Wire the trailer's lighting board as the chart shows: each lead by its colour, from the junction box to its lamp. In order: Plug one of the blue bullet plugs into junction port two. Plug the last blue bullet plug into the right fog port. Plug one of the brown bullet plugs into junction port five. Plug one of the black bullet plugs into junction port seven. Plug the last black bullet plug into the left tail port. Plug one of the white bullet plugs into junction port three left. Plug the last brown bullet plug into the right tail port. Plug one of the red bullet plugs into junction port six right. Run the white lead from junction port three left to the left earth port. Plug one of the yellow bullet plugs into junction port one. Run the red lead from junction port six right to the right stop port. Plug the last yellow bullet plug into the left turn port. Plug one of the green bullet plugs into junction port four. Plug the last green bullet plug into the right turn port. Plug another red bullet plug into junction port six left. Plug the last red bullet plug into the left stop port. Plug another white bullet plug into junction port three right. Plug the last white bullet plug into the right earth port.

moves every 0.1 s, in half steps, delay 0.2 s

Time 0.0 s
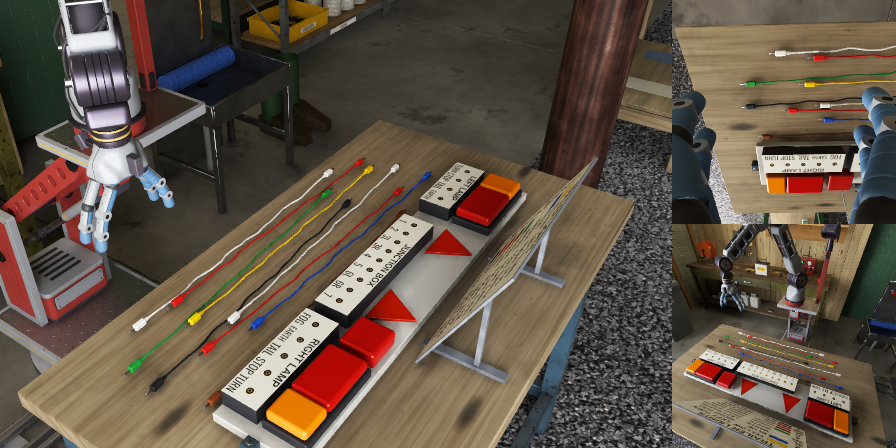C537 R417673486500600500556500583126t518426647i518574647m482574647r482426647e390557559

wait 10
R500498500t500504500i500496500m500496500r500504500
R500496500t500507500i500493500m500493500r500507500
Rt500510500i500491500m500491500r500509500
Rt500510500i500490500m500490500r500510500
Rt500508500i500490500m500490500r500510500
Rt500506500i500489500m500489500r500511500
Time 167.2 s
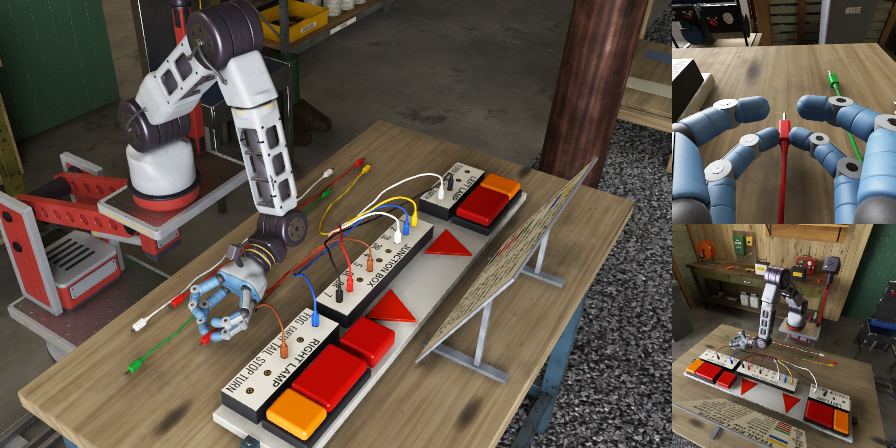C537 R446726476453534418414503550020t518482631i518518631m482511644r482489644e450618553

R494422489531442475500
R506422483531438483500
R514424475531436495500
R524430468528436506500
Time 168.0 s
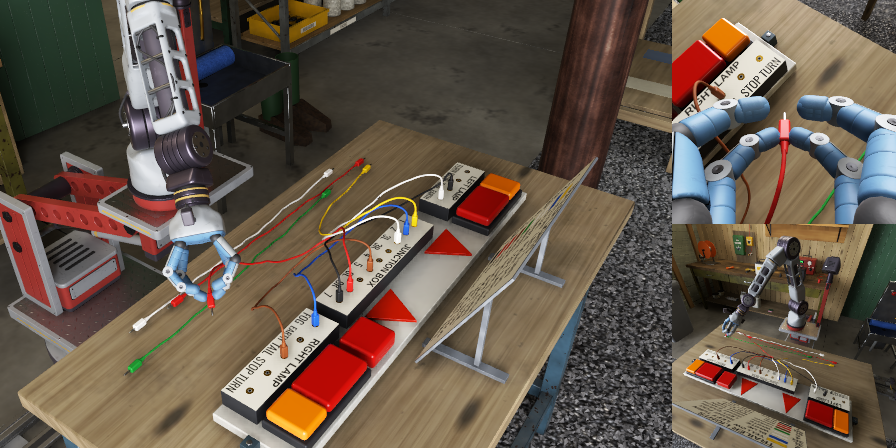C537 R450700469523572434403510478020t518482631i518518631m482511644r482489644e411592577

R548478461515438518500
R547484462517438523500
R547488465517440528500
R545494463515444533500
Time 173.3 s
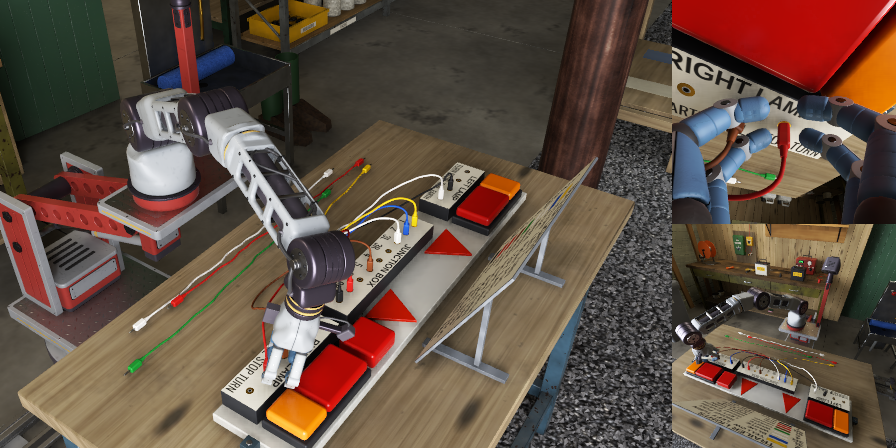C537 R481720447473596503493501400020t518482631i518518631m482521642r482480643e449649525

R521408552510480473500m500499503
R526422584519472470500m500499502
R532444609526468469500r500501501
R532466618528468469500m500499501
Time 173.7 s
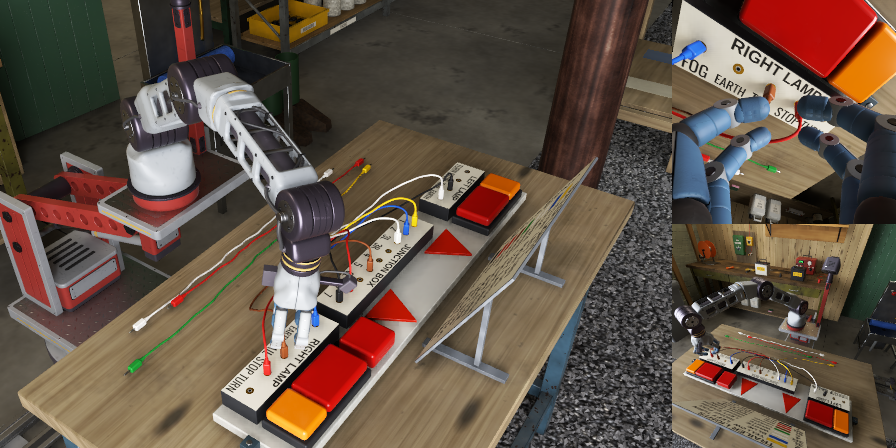C537 R485703455487599504504505400019t518482631i518518631m482520645r482480646e445636531

R529480623531468469500
R528488627531470469500
R528496627531472466500
R529500629530474465500
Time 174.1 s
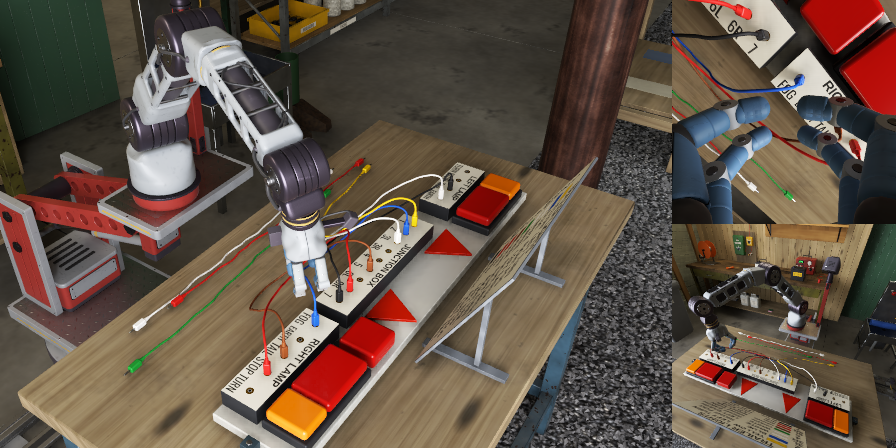C537 R491696480505597523530520407019t518482631i518518631m482520646r482480647e439620543

R528504627530476465500
R528506627530478465500
R528508627530480465500
R526512629527482465500
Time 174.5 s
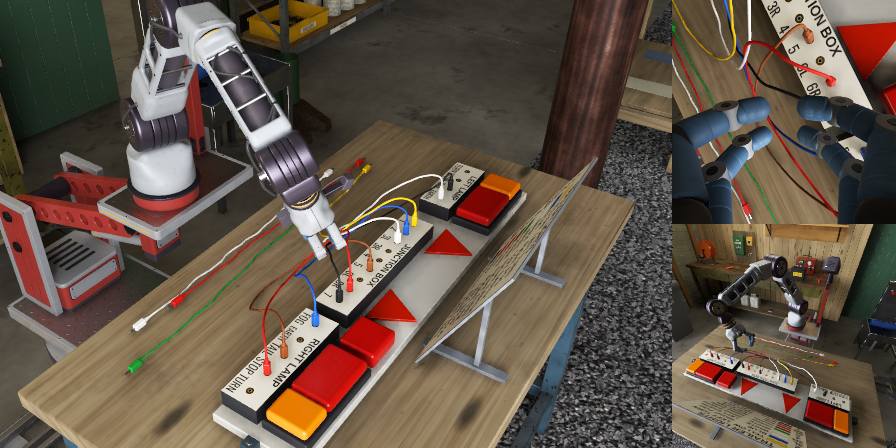C537 R497695506521587544551528419019t518482631i518518631m482519646r482480647e435610552

R526514629527484465500
R526514629526486466500
R528516627526490466500
R526516629524492468500
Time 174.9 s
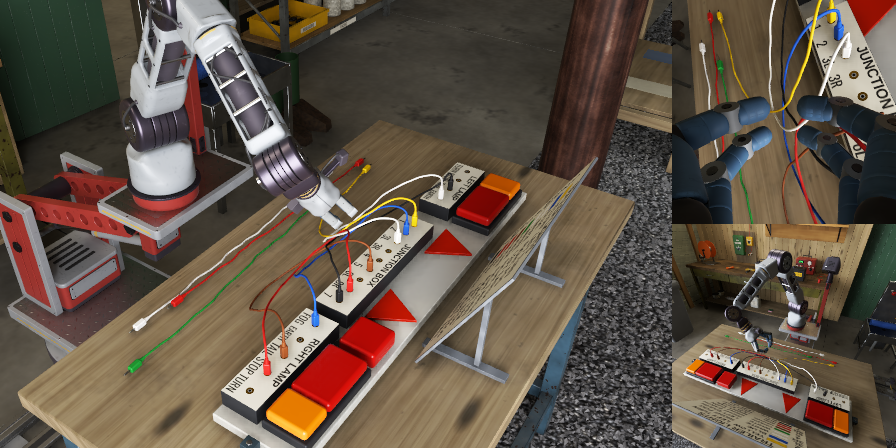C537 R503697533534571562568528432019t518482631i518518631m482519646r482480647e434605559

R526520629523494469500
R528520630520494472500
R526522629519494473500
R526522629516494473500
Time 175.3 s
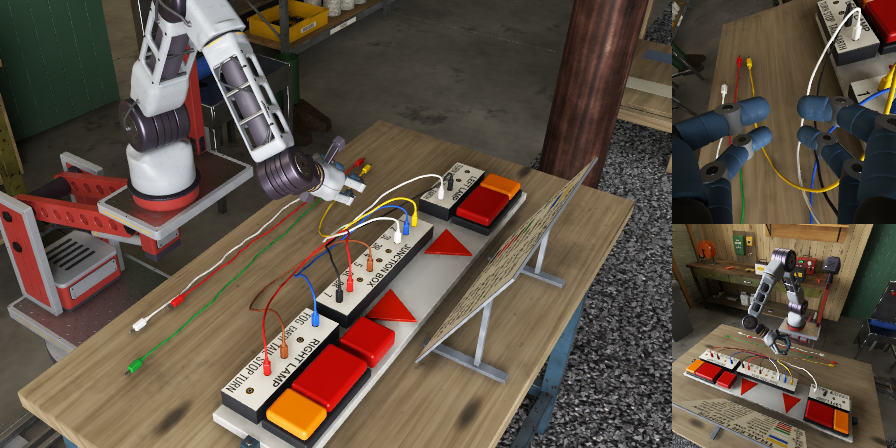C537 R508700560544551574577522440019t518482631i518518631m482519646r482481647e435603564

R529524629513496476500
R529524629509496477500
R528526627506494480500
R526528629503494480500
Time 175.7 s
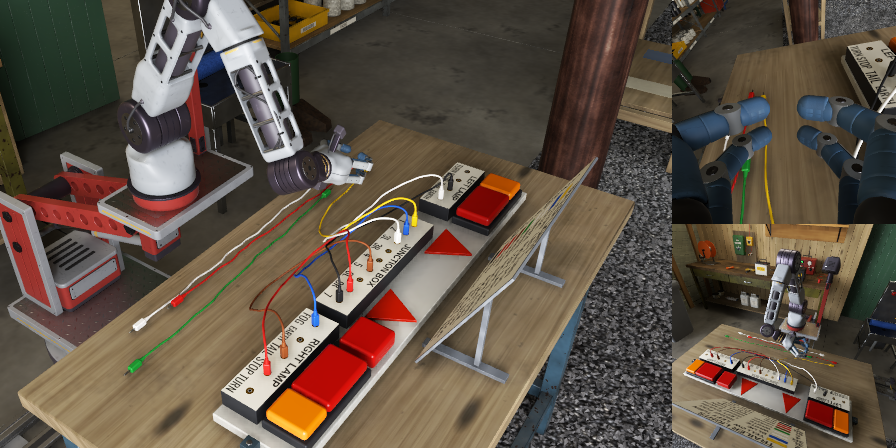C537 R514704586549535580582514444019t518482631i518518631m482519646r482481647e442604570

R528534627500492480500
R526538623499492482500
R523544601499494487500
R517548574499498493500
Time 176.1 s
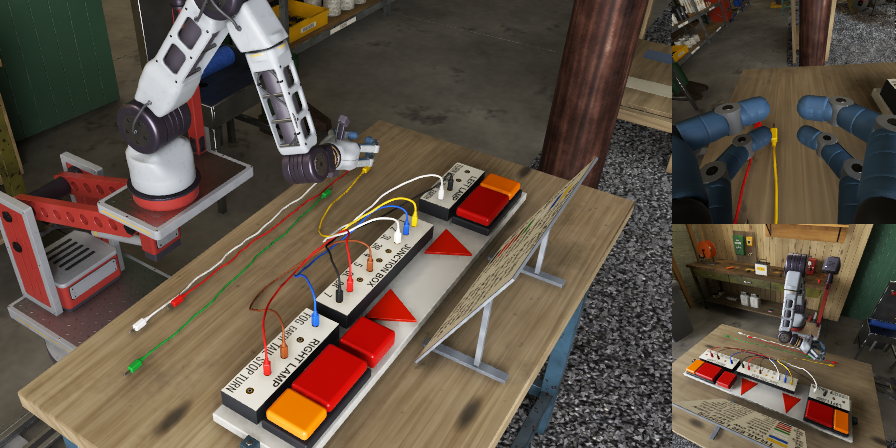C537 R519710613549527583586503449019t518482631i518518631m482519646r482481647e452606578

R510544541
R504536518500500503500
R501520501
hold
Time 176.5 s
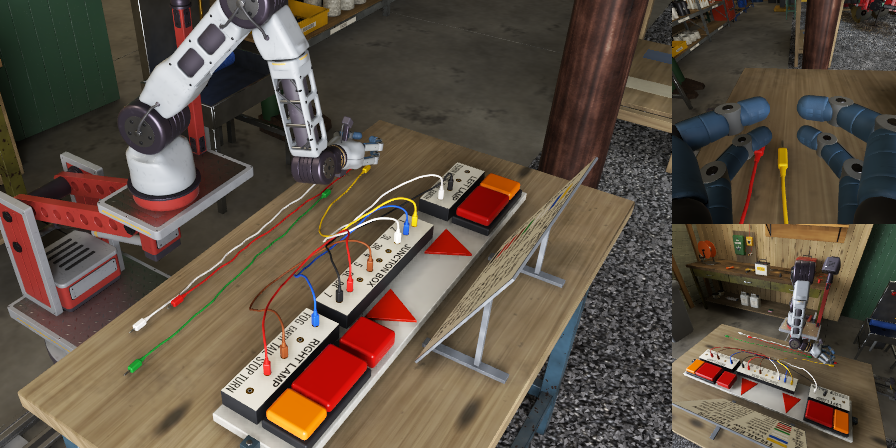C537 R522718626549525584587498450019t518482631i518518631m482519646r482481647e463612583

hold
R500500500
R500504500500498500500
R500522503500492500500
R500540503499486501500
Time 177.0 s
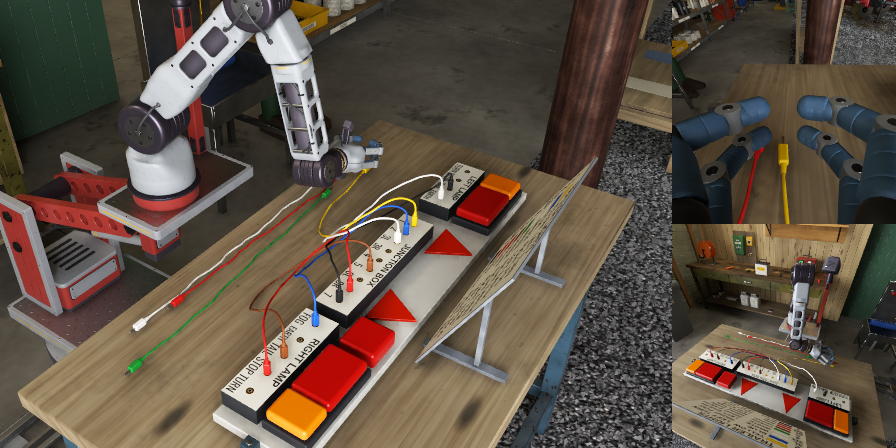C537 R522720626548526584587500450019t518482631i518518631m482519646r482481647e465614583

R500546503
R500540500500496500500
R500530500
R500522500
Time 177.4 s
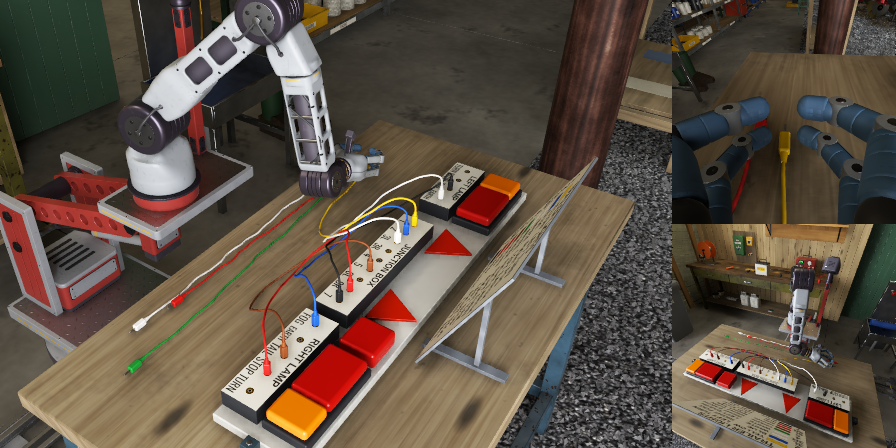C537 R522728627542527587590500456019t518482631i518518631m482519646r482481647e470619581

hold
hold
hold
hold
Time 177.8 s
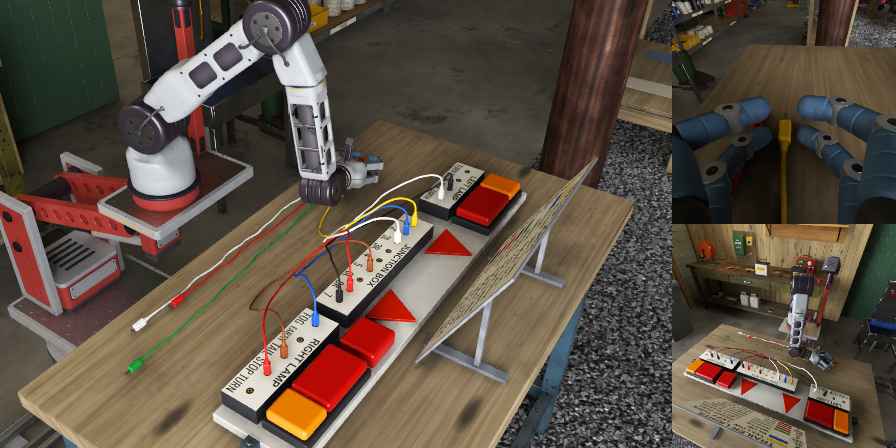C537 R522731627542526587590500456019t518482631i518518631m482519646r482481647e474623580

Rm500483495r500517495
Rm500480492r500520492
Rm500481491r500519491
Rm500481490r500519490
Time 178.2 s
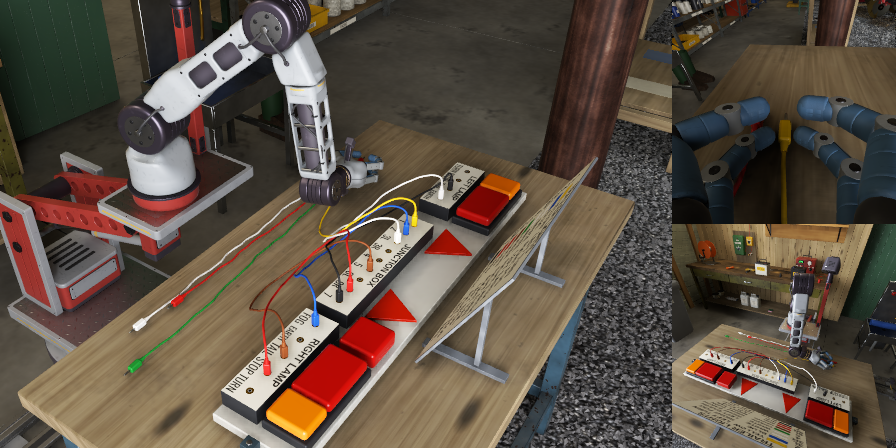C537 R522731627542526587590500456019t518482631i518518631m482512645r482488645e474623580

hold
hold
hold
hold
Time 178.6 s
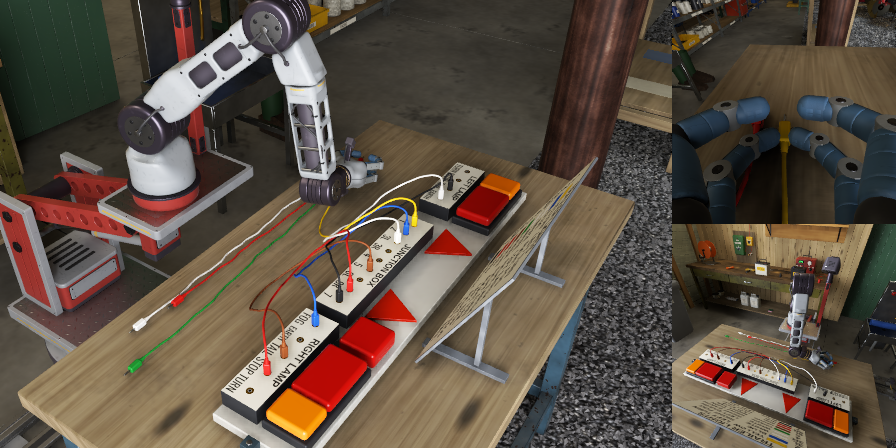C537 R522731627542526587590500456020t518482631i518518631m482511644r482489644e474623580

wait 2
R501484499501498501500
R503464497504498507500
R506446497513496521500
R510440496520492537500
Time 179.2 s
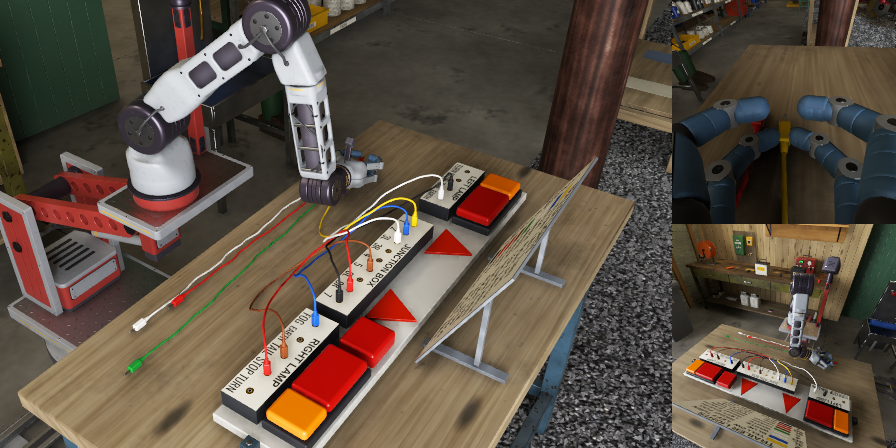C537 R522730627542526587590500457020t518482631i518518631m482511644r482489644e473623580

R521430493520488551500
R530422490515486558500
R544424488508486562500
R557432483501486564500
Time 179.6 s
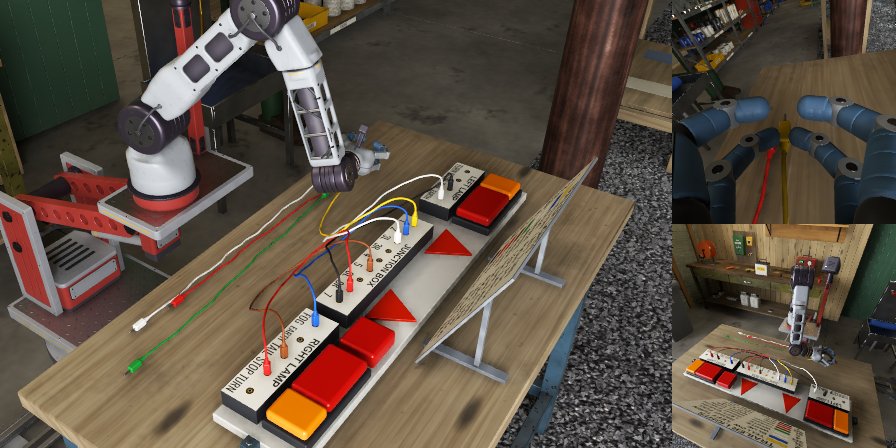C537 R524718626531525592589525462020t518482631i518518631m482511644r482489644e468616582

R569444482493490564500
R574454481484494564500
R575466479477500562500
R575474479473504558500
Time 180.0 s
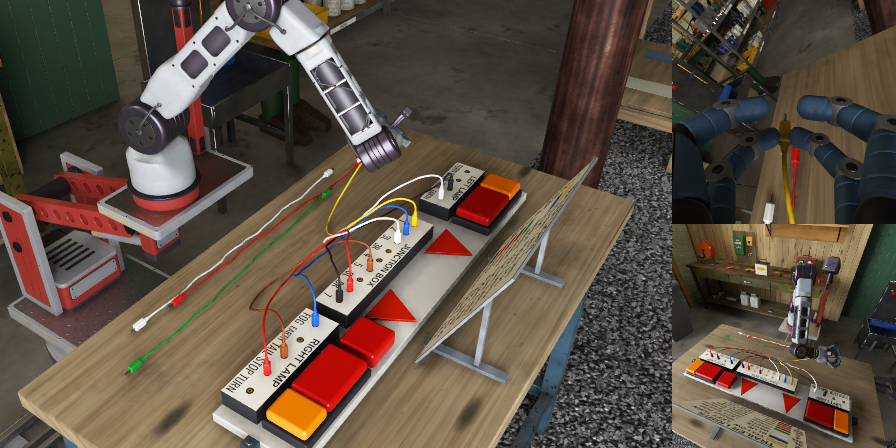C537 R534704623509534594573562470020t518482631i518518631m482511644r482489644e466614585

R575478479470510555500
R574482478466516554500
R568486478462522549500
R567488476460528545500
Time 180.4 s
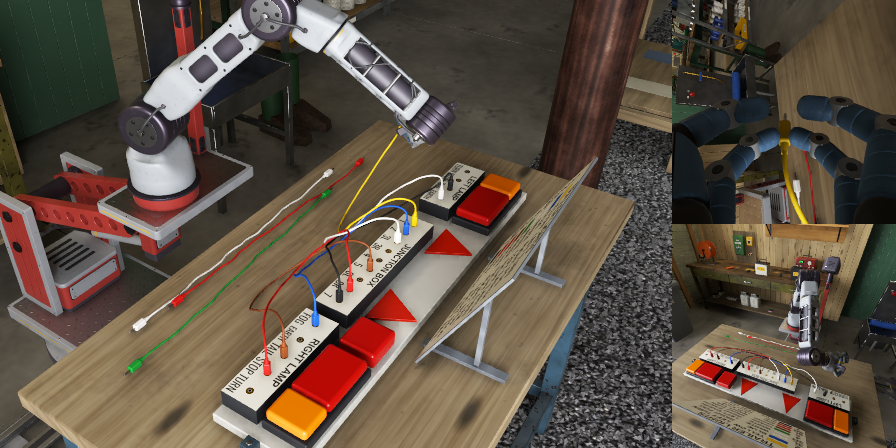C537 R549699618493552585542579456020t518482631i518518631m482511644r482489644e474621587

R564490476460532542500
R561492476462536538500
R558494476460540534500
R557494475460544531500
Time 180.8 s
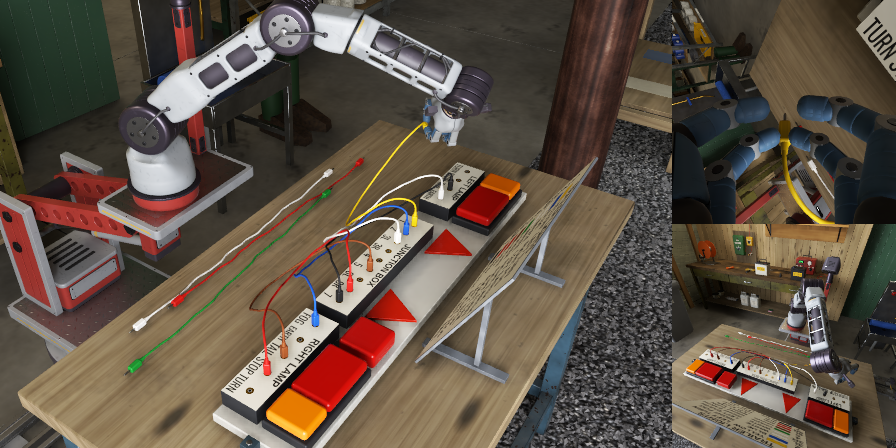C537 R562697613486570570507571430020t518482631i518518631m482511644r482489644e482629589

R554496475462546527500
R551500475465548524500
R548504478466552520500
R547514476465554518500
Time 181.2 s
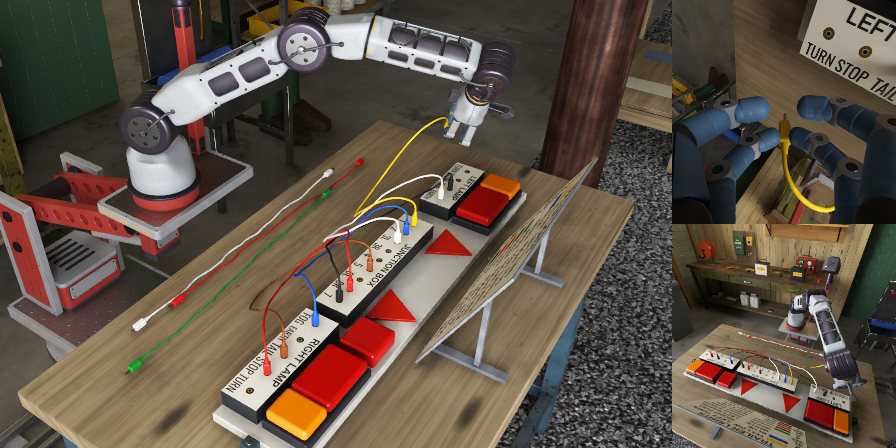C537 R574696607488584552470547417020t518482631i518518631m482511644r482489644e489639591

R537520480467554518500
R528536483470552518500
R517544489477542517500
R511550494486528514500
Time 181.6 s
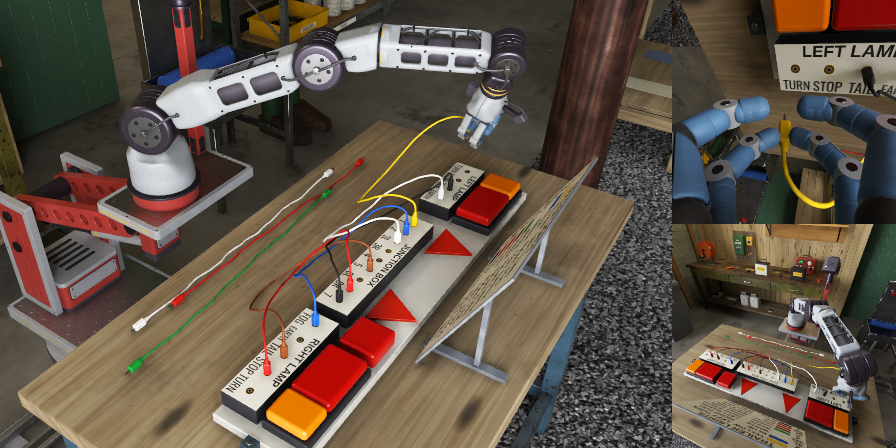C537 R583698602491594534436521426020t518482631i518518631m482511644r482489644e496651594

R506548497493514510500
R500536500497506506500
R499520501
R500506500
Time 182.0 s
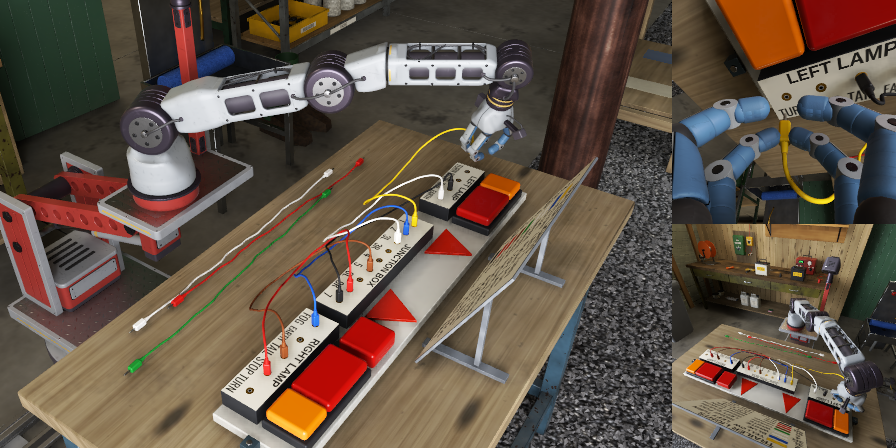C537 R586708600489596525420506441020t518482631i518518631m482511644r482489644e500664595

hold
hold
hold
hold
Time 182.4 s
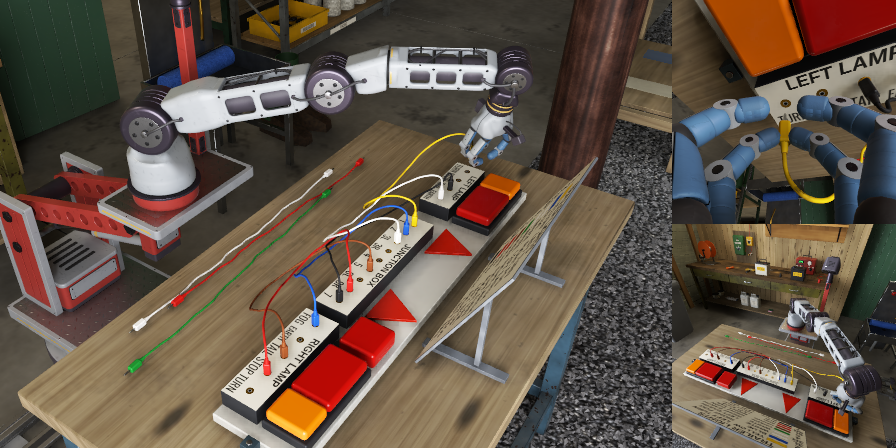C537 R586710600488596525419505442020t518482631i518518631m482511644r482489644e500664596

R496510504500510503500
R493522507499518507500
R493526507499514504500
R500530503
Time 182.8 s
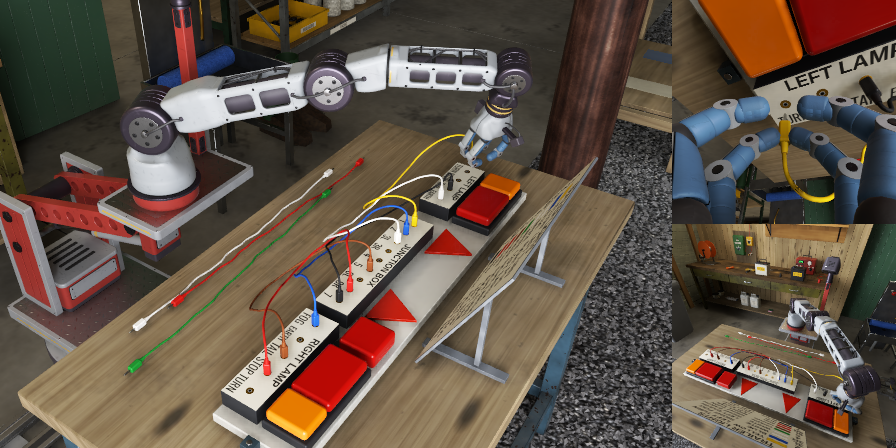C537 R585712601488596525417504445020t518482631i518518631m482511644r482489644e500662596

R499524501
R500528500
R499524501
R500530500
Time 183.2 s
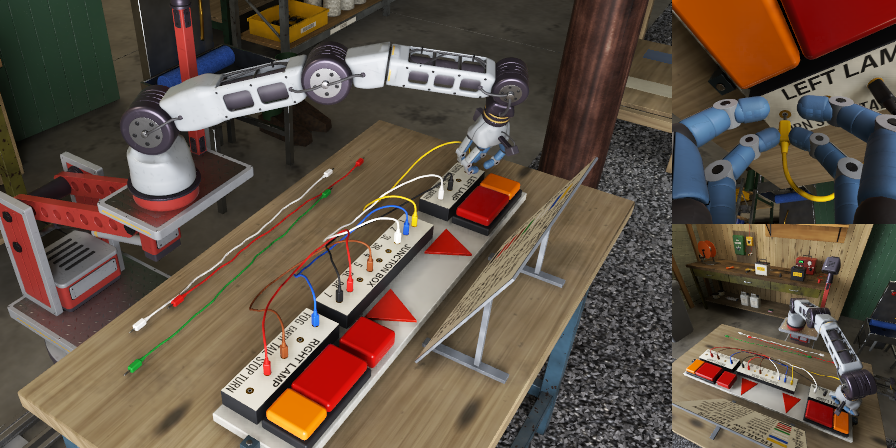C537 R585717602488596525414502448020t518482631i518518631m482511644r482489644e499658596

R499532501
R499532501
R500530503
hold
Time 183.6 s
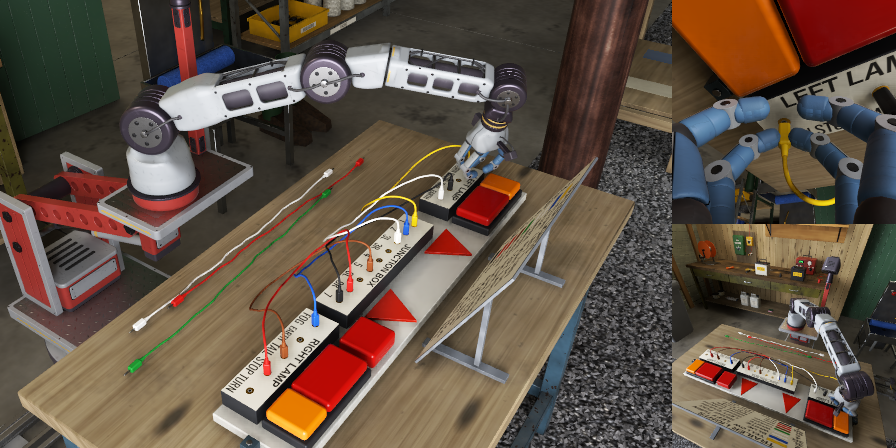C537 R584721602488596526414503449020t518482631i518518631m482511643r482489643e498657596

R501506501
R500500500
hold
hold
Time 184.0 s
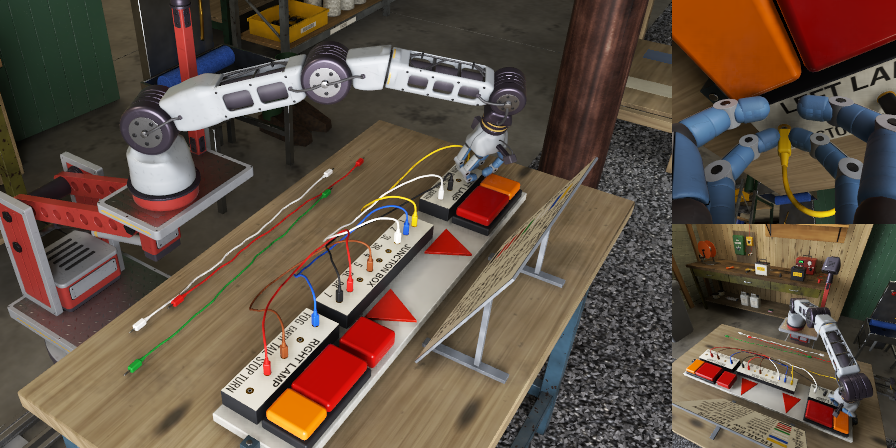C537 R585722602488596526414503448020t518482631i518518631m482511643r482489643e499658596

hold
hold
Rm500508500r500492500
Rm500509498r500491498
Rm500509498r500491498
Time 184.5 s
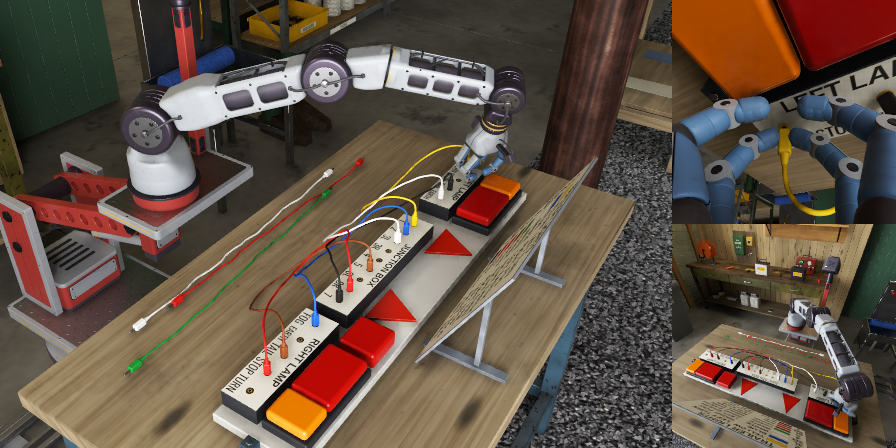C537 R584722602488596525414503448020t518482631i518518631m482511643r482489643e499658596

Rm500506500r500493500
Rm500501502r500499502
Rm500498503r500502503
Rm500497502r500504502
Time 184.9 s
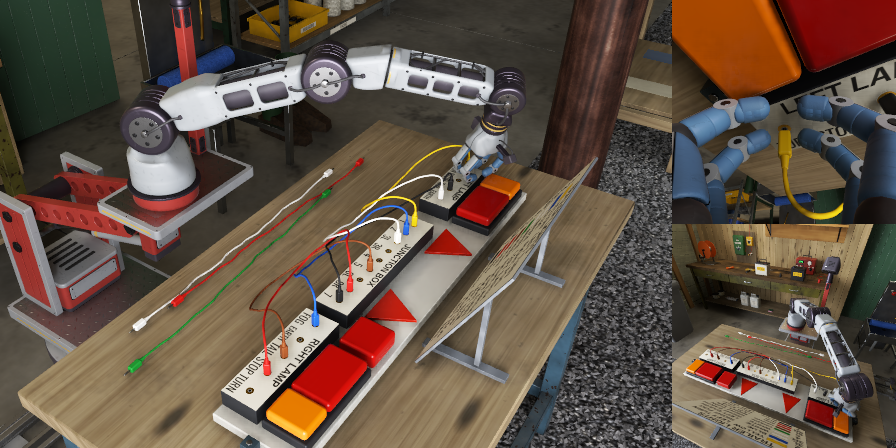C537 R584722602488596525414503448019t518482631i518518631m482520642r482479642e499658596

Rm500497501
Rm500498501r500502501
Rm500499502r500501502
Rm500499502r500501502
hold
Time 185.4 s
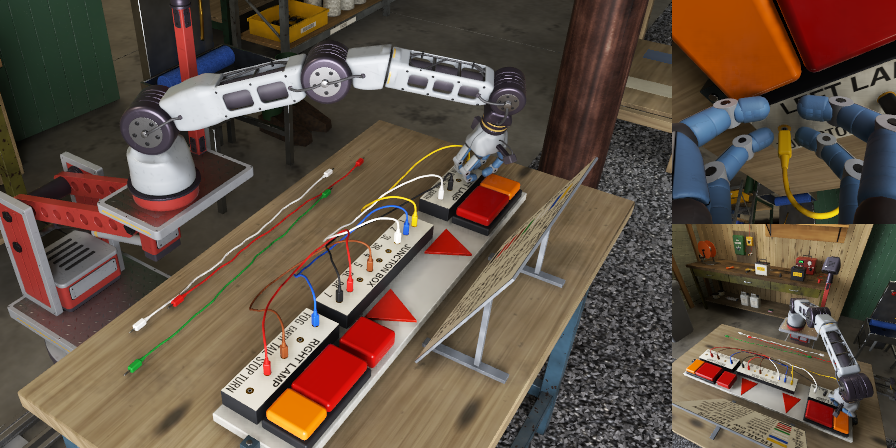C537 R584722602488596525414503448019t518482631i518518631m482517645r482482645e499658596

R500496500
R503482497
R503466494
R501468496
R499478501
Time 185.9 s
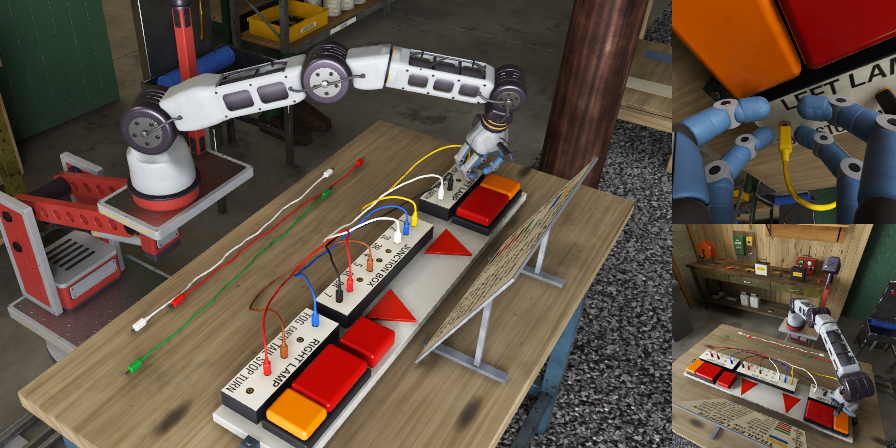C537 R585720601488596525414503448019t518482631i518518631m482516646r482483646e499658596

R499492504
hold
hold
hold
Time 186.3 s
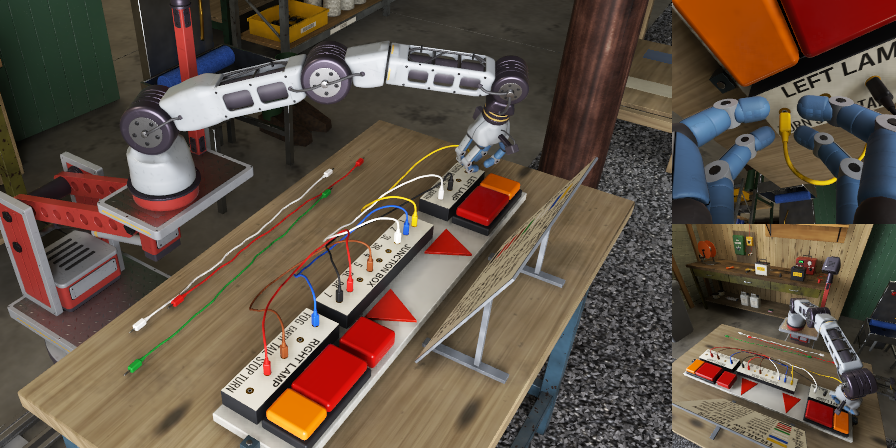C537 R585716602488596525414503448019t518482631i518518631m482516646r482483646e499658596

Rm500490499r500509500
Rm500481491r500520491
Rm500481491r500520491
Rm500481490r500519490
Rm500482490r500519490
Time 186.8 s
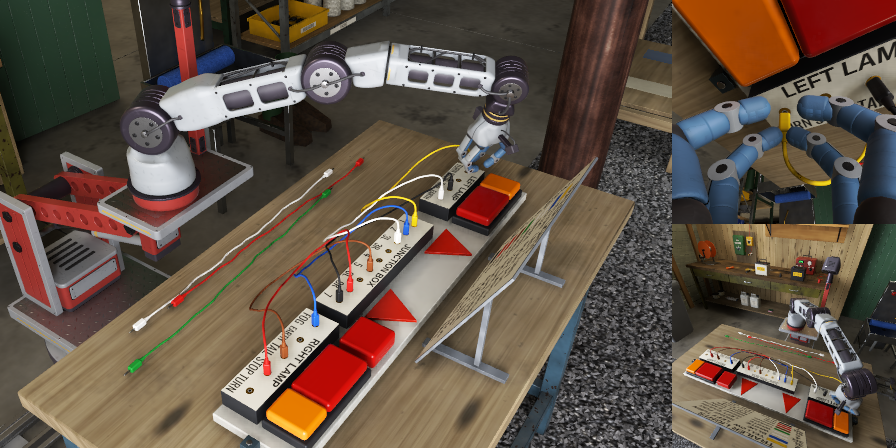C537 R585716602488596525414503448019t518483631i518518631m482508644r482492644e499658596

hold
hold
hold
hold
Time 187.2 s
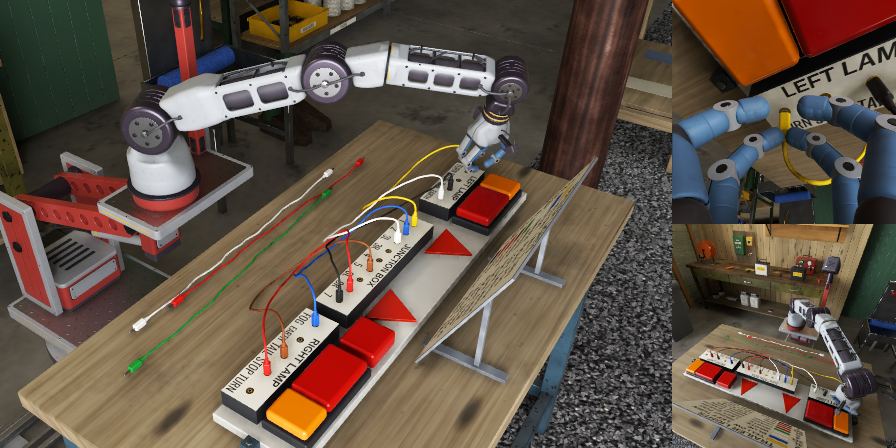C537 R585716602488596525414503448020t518482631i518518631m482508644r482492644e499658596

hold
R500508500
R499516501
R499526501
R499536501
R500536503
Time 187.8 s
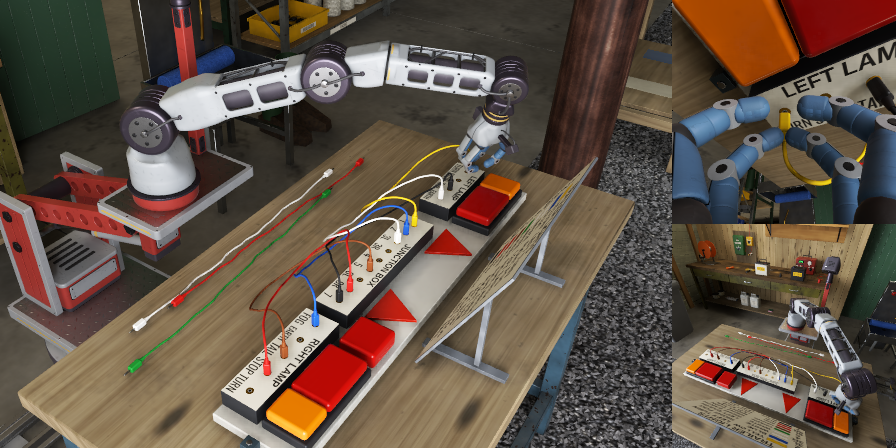C537 R585716602488596526414503448020t518482631i518518631m482508644r482492644e498657596

R500526503
R501514501
R500500500
R500498500
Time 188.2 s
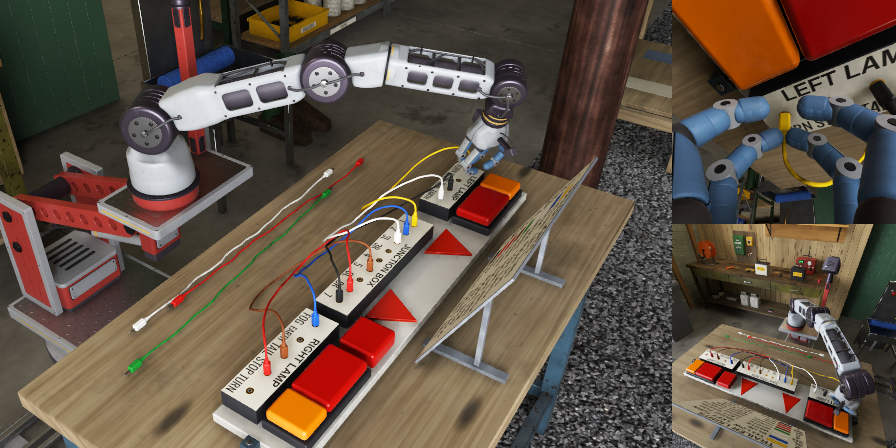C537 R585717602488596526414503449020t518482631i518518631m482509643r482491643e498657596

hold
hold
Rm500501498r500499498
Rm500509498r500491498
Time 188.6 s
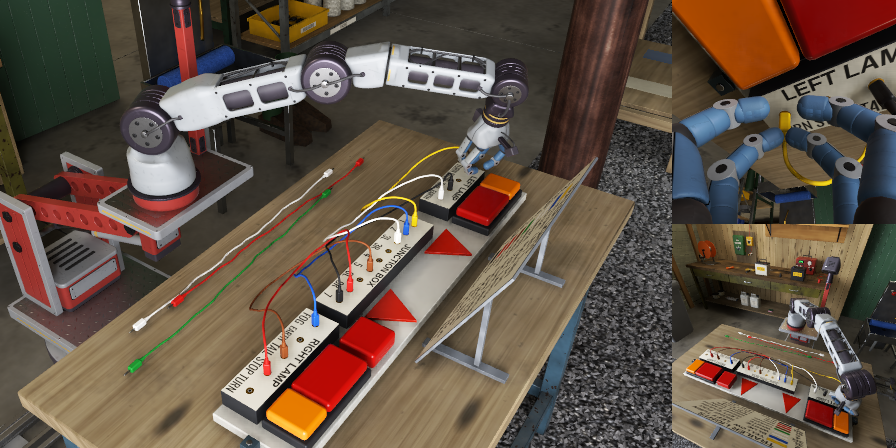C537 R585717602488596525414503449020t518482631i518518631m482509643r482492644e499658596

hold
Rm500511499r500490499
Rm500507503r500492502
Rm500503504r500496504
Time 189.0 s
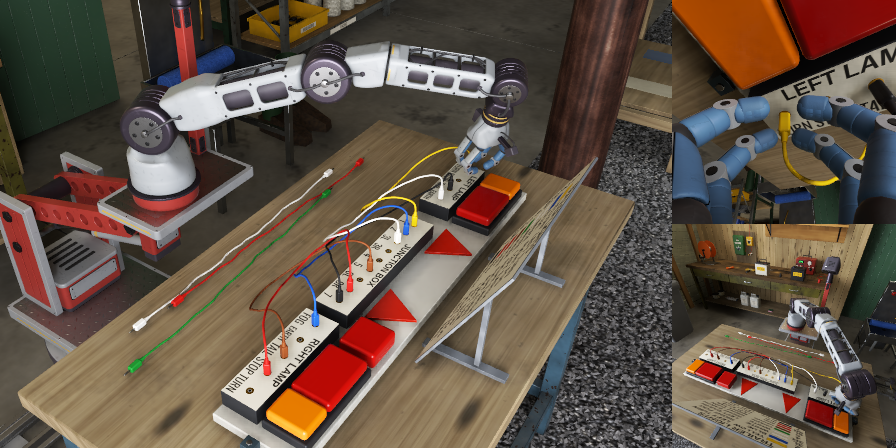C537 R585717602488596525414503448020t518482631i518518631m482516641r482485642e498658596

Rm500499504r500500504
Rm500499502r500501502
Rm500499501r500501501
Rm500500501
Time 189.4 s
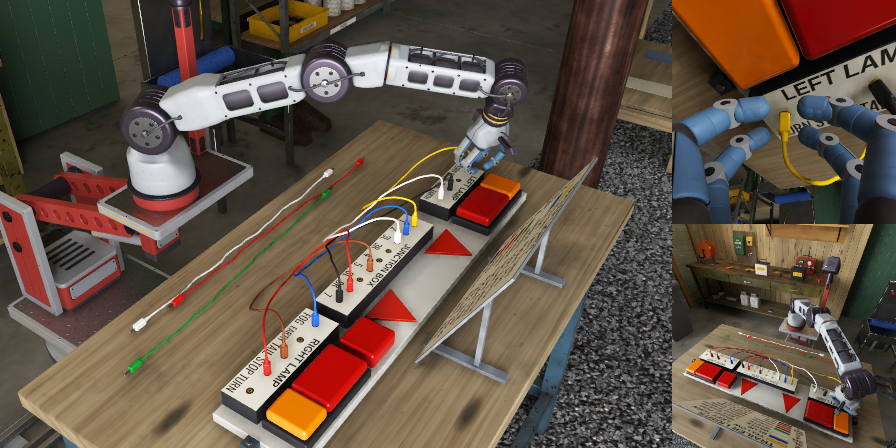C537 R585717602488596525414503448020t518482631i518518631m482520645r482480646e498658596

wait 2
R501480496500500497500
R501458493500500494500
R500438492504490487500
R499438493510474482500
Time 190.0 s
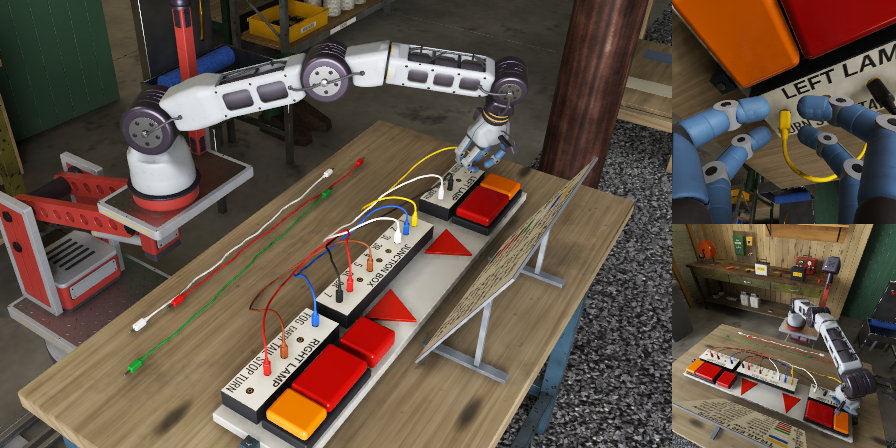C537 R585715601489596525414504448019t518482631i518518631m482520647r482480646e498657596

R492440491517460477500
R480450491520450477500
R463460494524444479500
R451474498527444479500
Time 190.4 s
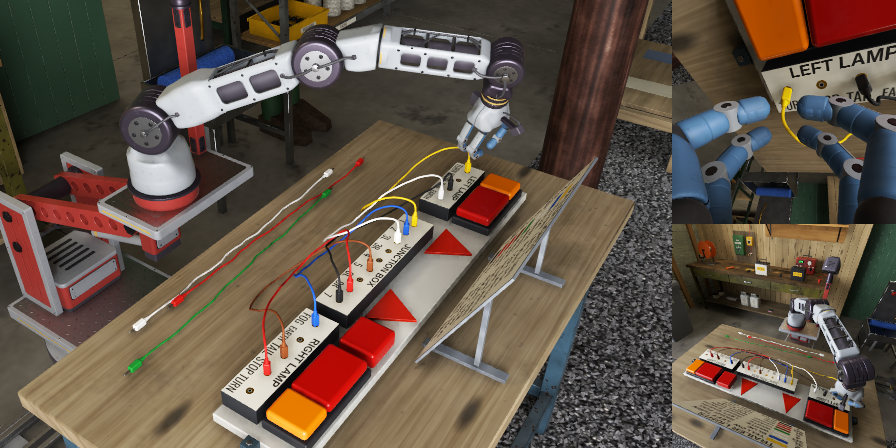C537 R584703600495595532428519433019t518482631i518518631m482520647r482480646e494648594

R442486498528444478500
R438494497530446476500
R435500500531448475500
R432506500531450472500
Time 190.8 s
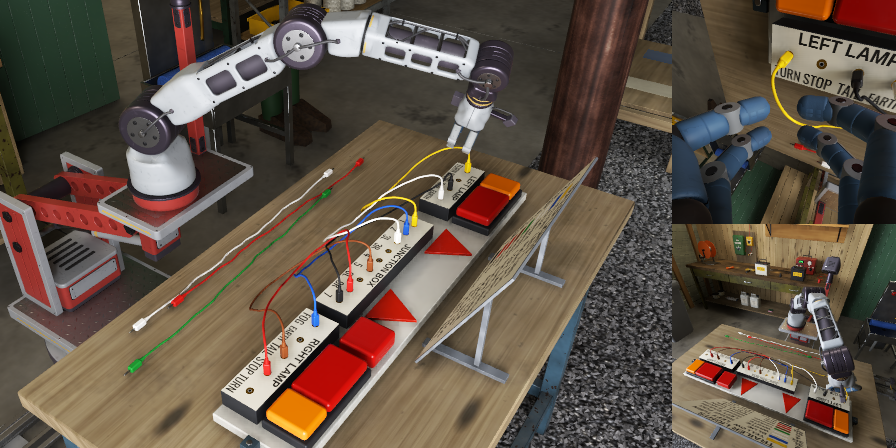C537 R574697600494588547463542417019t518482631i518518631m482520647r482480646e486636590

R428506501531452466500
R426508500531456463500
R425508498533460459500
R422512498533464456500
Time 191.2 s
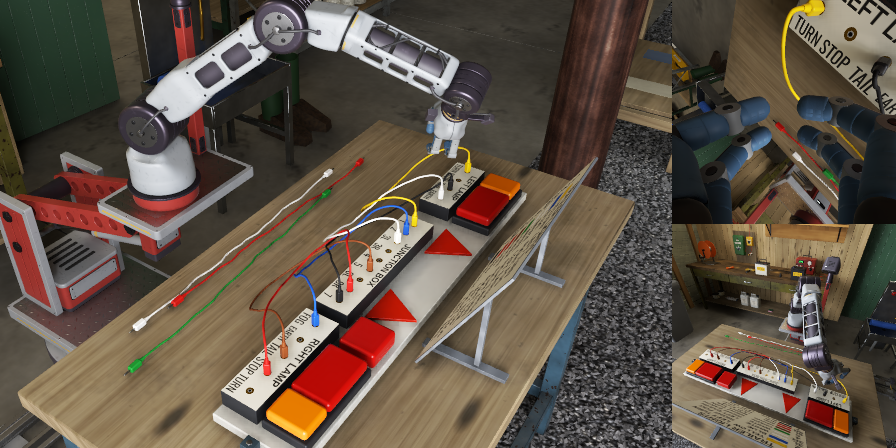C537 R559698600493577563503563423019t518482631i518518631m482520647r482480646e478626586

R418512497531468452500
R418512497529472449500
R415514497526478444500
R411516495524484442500
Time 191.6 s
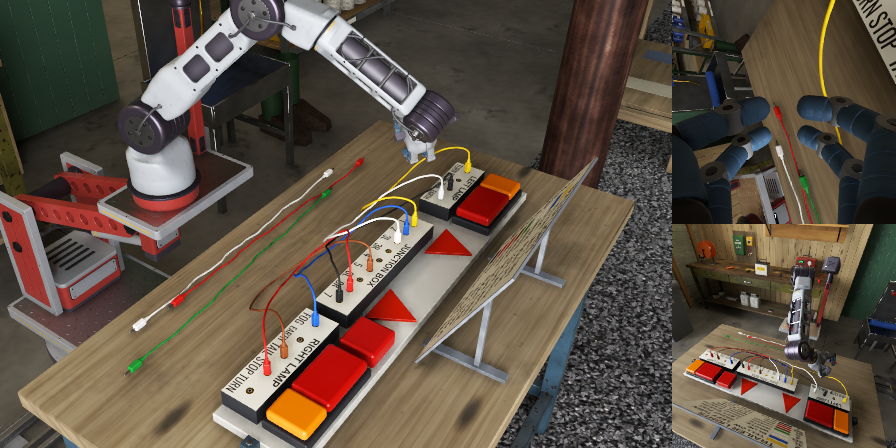C537 R543700600498563578541572443019t518482631i518518631m482520647r482480646e468617582

R407518494520488441500
R407522494517494438500
R405524495512500435500
R402528495506506435500
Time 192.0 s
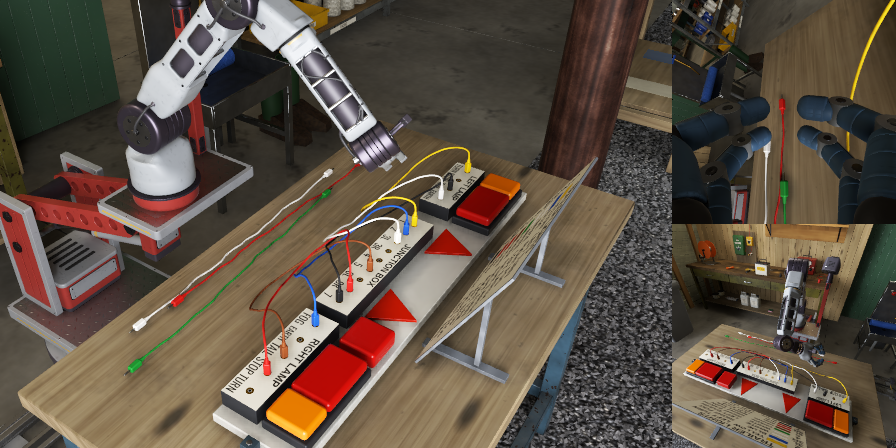C537 R526703599512547587573556460019t518482631i518518631m482520647r482480646e458610577

R400534498499512436500
R404542499495518441500
R421548502492518449500
R442554501490514462500
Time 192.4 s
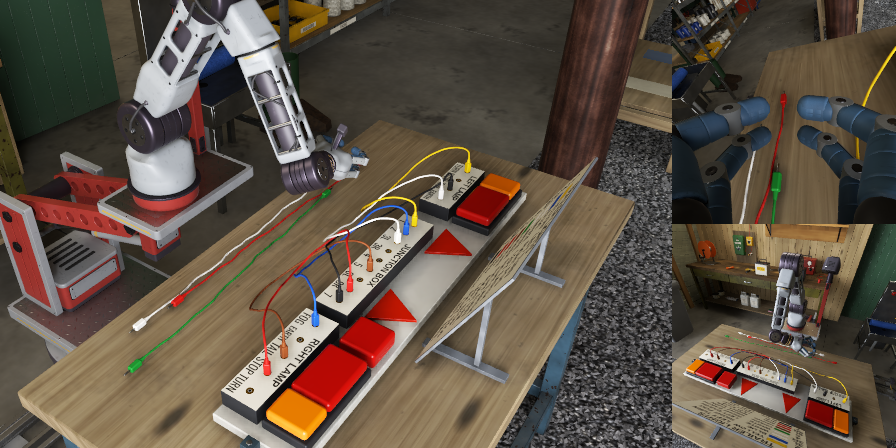C537 R506709598537532587588520456019t518482631i518518631m482520647r482480646e448606572

R469548500494506480500
R489538500501502496500
R500520500
R500508500
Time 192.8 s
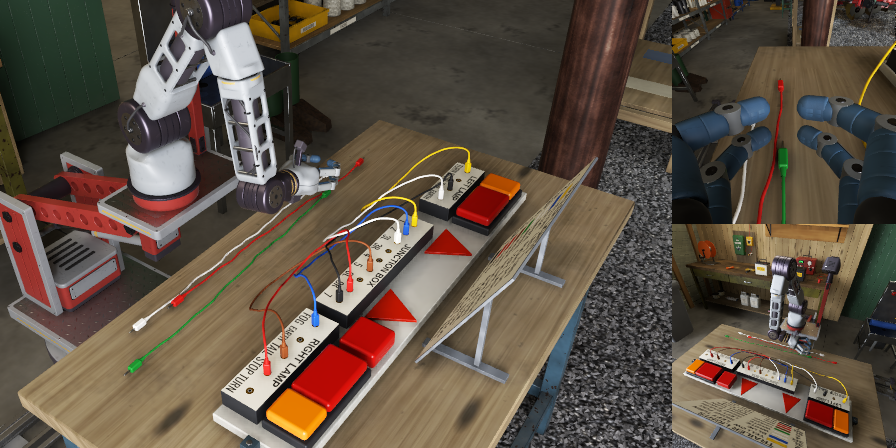C537 R497718598551526582585499448019t518482631i518518631m482520647r482480646e447610562

hold
hold
R500520503499500501500
R500542506497500503500
R501550504
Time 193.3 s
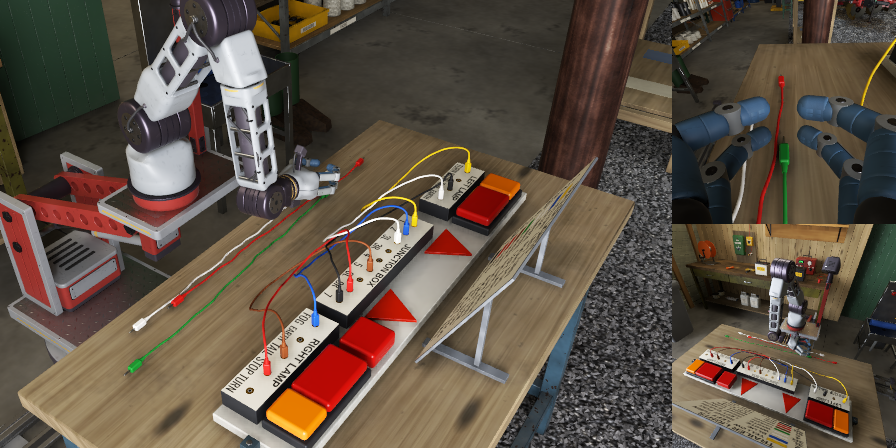C537 R497720598551525582585500448019t518482631i518518631m482520647r482480646e449613560

R500540503
R500530500
R500520500
R500510500
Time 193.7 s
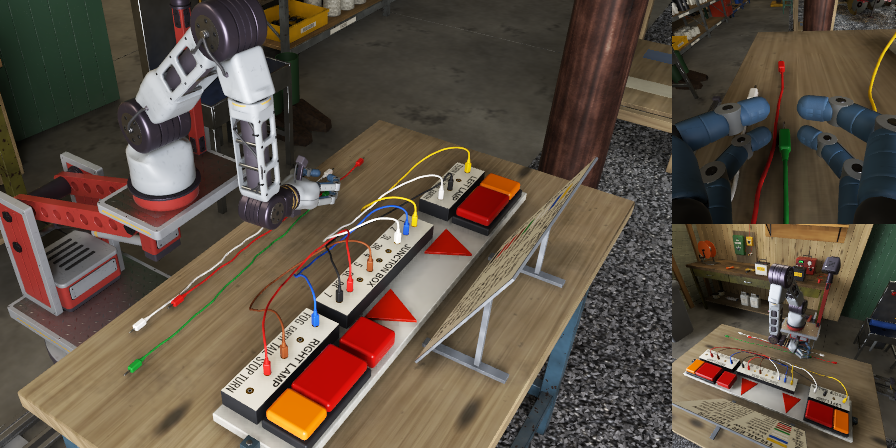C537 R497729598550527582585500448019t518482631i518518631m482520647r482480646e454619556

hold
hold
hold
Rm500484496r500516496
